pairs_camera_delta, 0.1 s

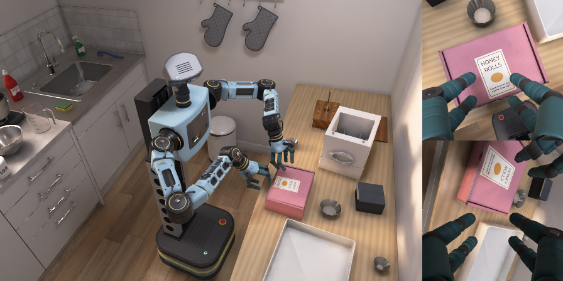R 225 176 1453, 67 55 50, 74 -52 -42, 44, tips 19 -30 131, 19 30 131, -19 31 131, -19 -30 131. L 341 108 1548, 35 86 38, -69 51 -51, 44, tips 18 30 131, 19 -30 131, -19 -30 131, -19 31 131. Base. Camera 1306, -7 -76 -65

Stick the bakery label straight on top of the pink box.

R: position x=+0 y=+0 z=+0 index index_x=+0 index_y=+0 index_z=+0 middle middle_x=+0 middle_y=+0 middle_z=+0 ring ring_x=+0 ring_y=+0 ring_z=+0 | L: position x=+2 y=-21 z=-8 rotation rx=+0.0 ry=-0.1 rz=+0.0 grip=+1 thumb thumb_x=+0 thumb_y=+0 thumb_z=+0 index index_x=+0 index_y=+0 index_z=+0 middle middle_x=+0 middle_y=-1 middle_z=+0 ring ring_x=+0 ring_y=+0 ring_z=+0 | base forward=+0 left=+0 turn_left=+0.0
